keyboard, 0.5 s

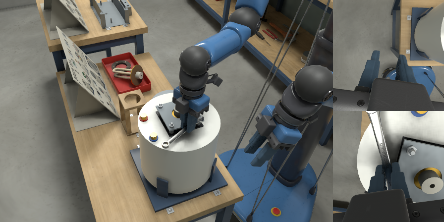R 71 686 655, -3 100 -4, -70 1 71, 14. L 218 609 483, -37 93 -8, -22 0 97, 30. Base. Camera 1691, 1 69 72, 100 -1 0

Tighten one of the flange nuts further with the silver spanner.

R> a1 w2 e3 x13
